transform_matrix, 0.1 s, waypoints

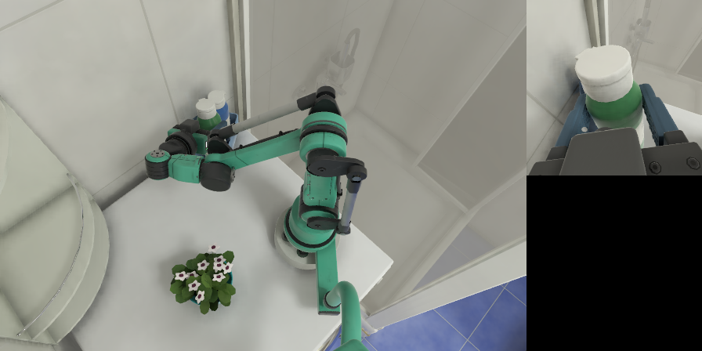R 216 -173 195, -35 -82 -46, -94 31 18, 49. Camera 108 277 819, -1 -47 -88, -100 -2 2
matrix: 0.004 -0.936 -0.353 0.216 -0.490 0.306 -0.816 -0.173 0.871 0.176 -0.458 0.195; gripper: 0.049

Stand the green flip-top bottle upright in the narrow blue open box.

matrix: -0.070 -0.934 -0.350 0.221 -0.306 0.354 -0.884 -0.193 0.949 0.045 -0.311 0.210; gripper: 0.039
